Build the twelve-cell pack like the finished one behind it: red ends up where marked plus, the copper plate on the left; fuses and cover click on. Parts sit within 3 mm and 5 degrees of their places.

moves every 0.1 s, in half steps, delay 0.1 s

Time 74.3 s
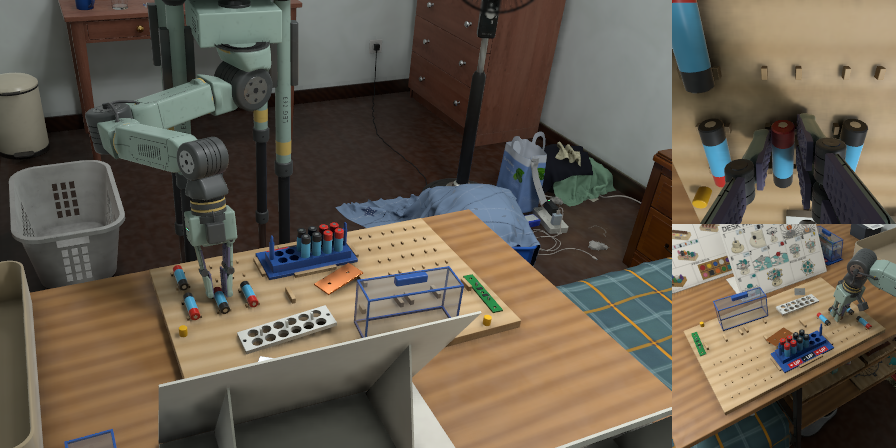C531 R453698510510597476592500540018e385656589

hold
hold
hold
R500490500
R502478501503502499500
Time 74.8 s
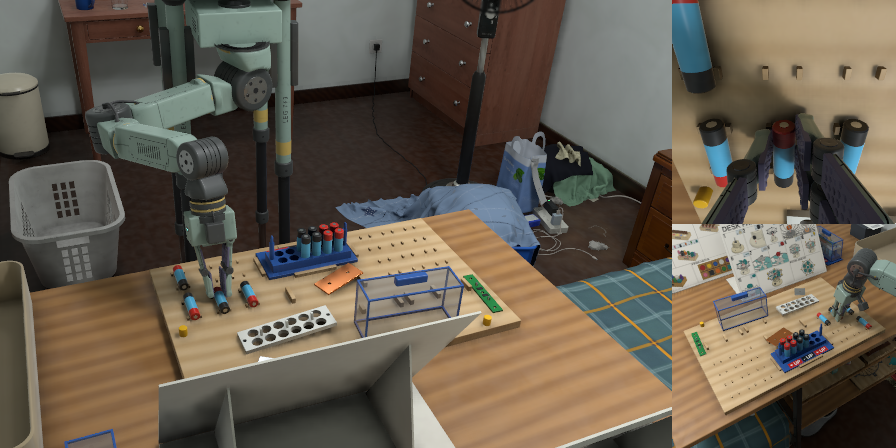C531 R453698510510597476592500540017e385656589

R510456506513512494500
R519438515526522486500
R528438523536532480500
R535446527541538476500
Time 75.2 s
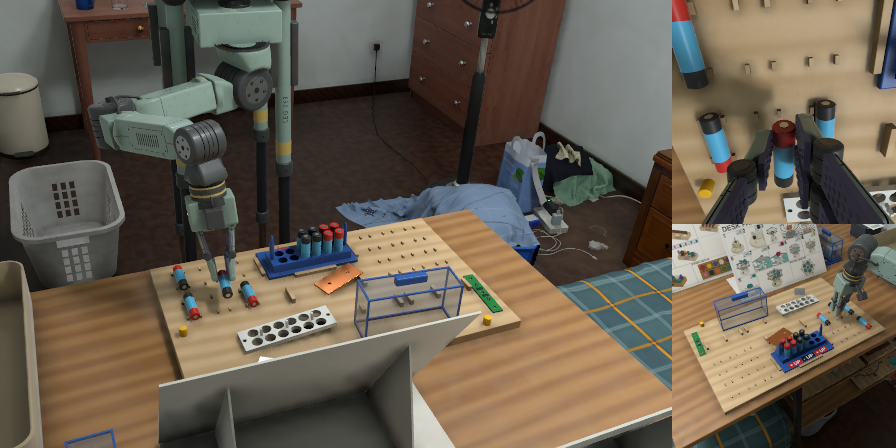C531 R455688512515598487595489529017e388652586

R538458529544540476500
R537466531544540476500
R539472532546540477500
R536476530544540476500
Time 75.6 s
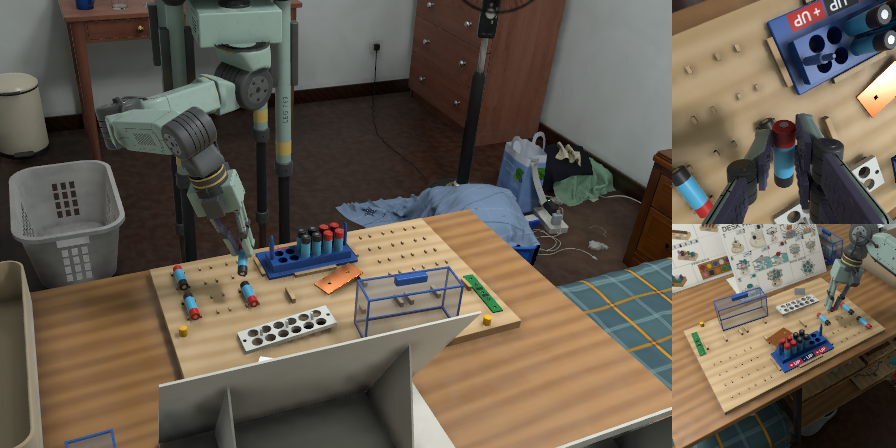C531 R464678518533594512594468492017e394650581

R537482528545540474500
R533486526545540474500e489510507
R533490526544540476500
R530490524544540476500
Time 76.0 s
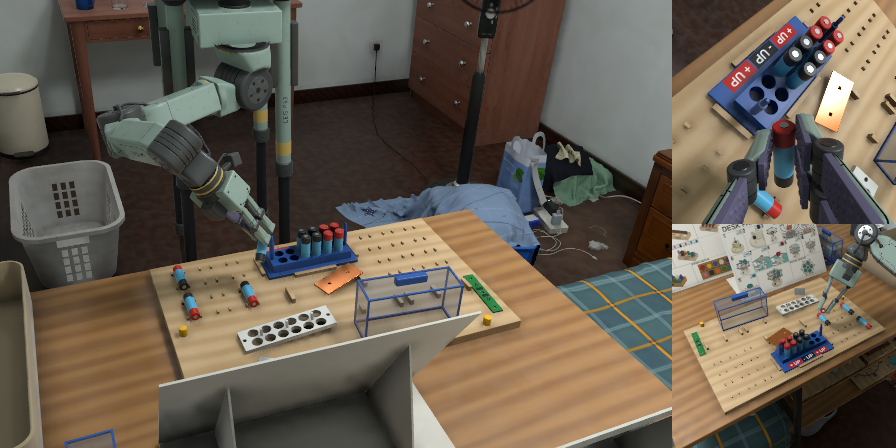C531 R471675524555578528579461453017e394654581

R530498524545540474500
R526504523545540474500
R524508522544540476500
R522510521544540476500
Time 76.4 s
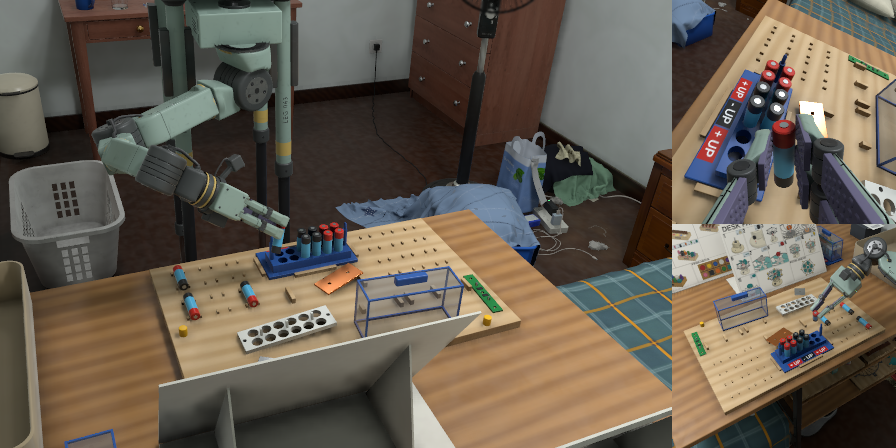C531 R478674530577556531553470421017e389664586

R519518522544540476500
R518524521544540476500
R512532515534532479500
R508536510526524486500
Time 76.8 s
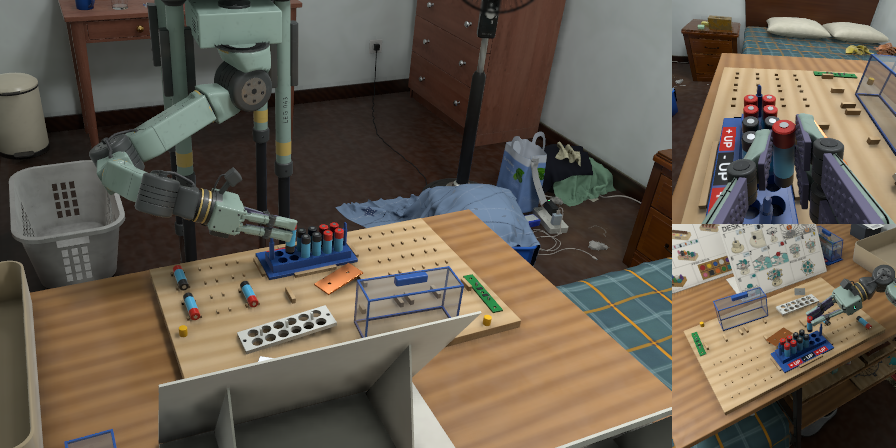C531 R482678534591535522527490404017e383679597

R504522505514512492500
R501508503
hold
hold
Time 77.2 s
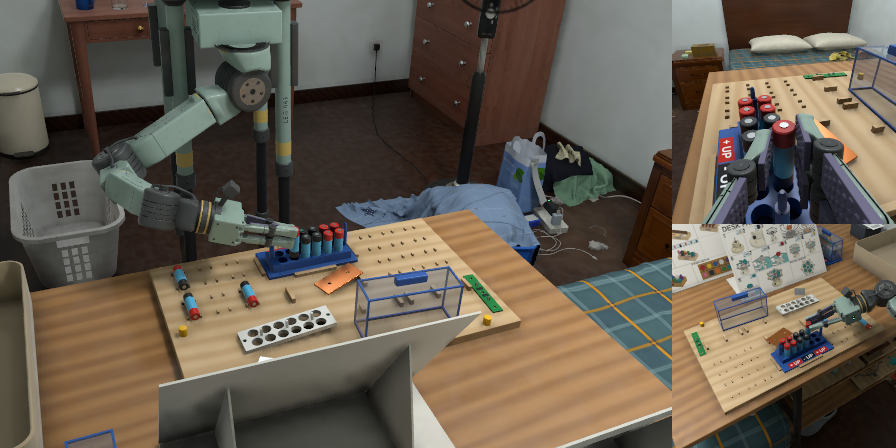C531 R483683535595526515515500401017e381687603

hold
R500504500
R502508501499500502500
R502510501
R502510501
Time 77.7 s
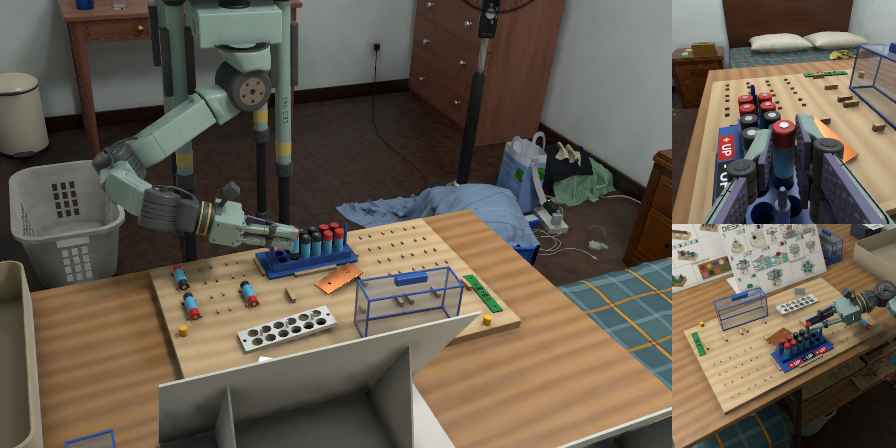C531 R483684535595527515516500401017e381687603

R500512500
R500512500
R500512500
R500512500
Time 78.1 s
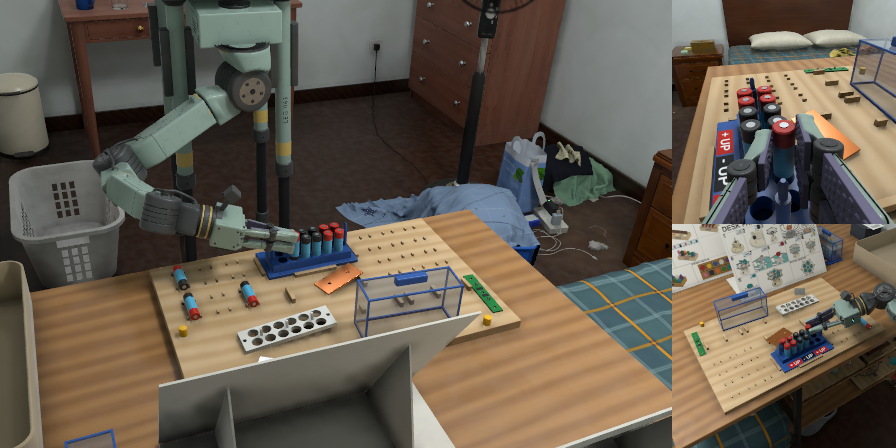C531 R483686535595527515515500401017e381688603

R500512500
R500510500
R500508500
hold
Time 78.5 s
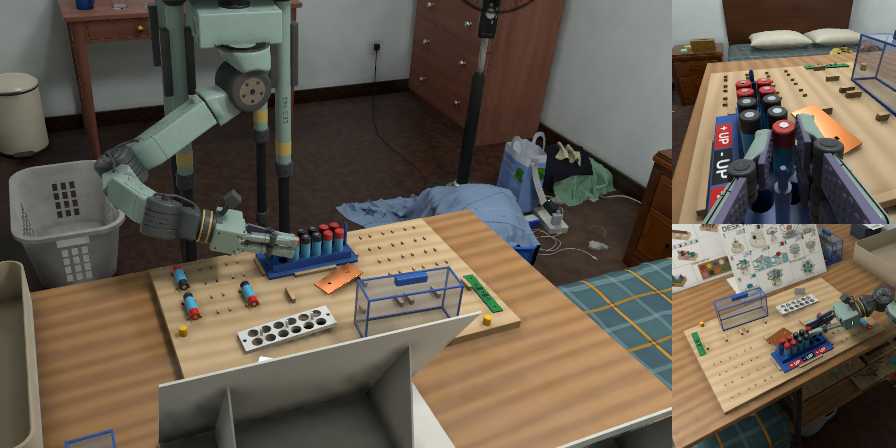C531 R483689535595527515516500401017e382690604

hold
R500502500499500502510
R500502500499500502506
hold
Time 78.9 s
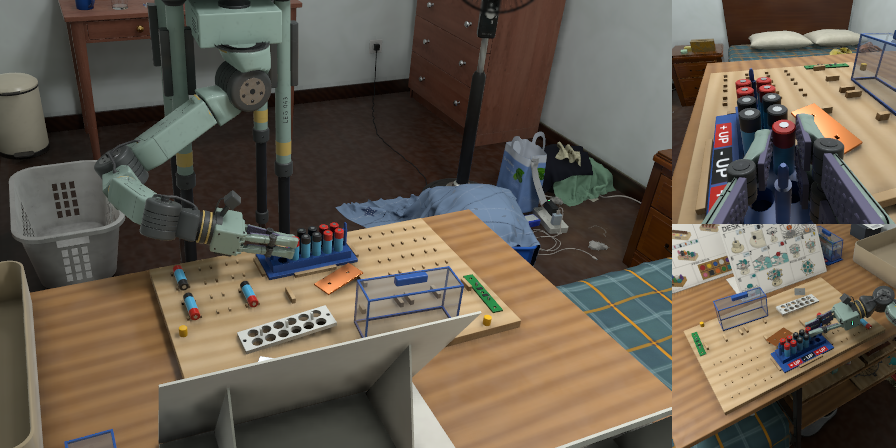C531 R483689535595526515515500401018e382690604

hold
R498492499497496501500
R492470497489488507500e498462477
R482454495478480512500
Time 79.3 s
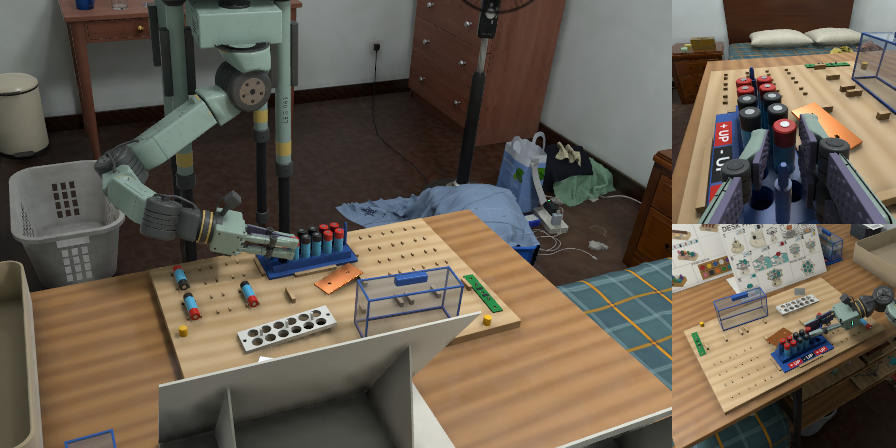C531 R483689535595527516517499401023e382689604

R469452492468470517500
R460460489460464522500
R454470487459462524500
R451476488459462524500
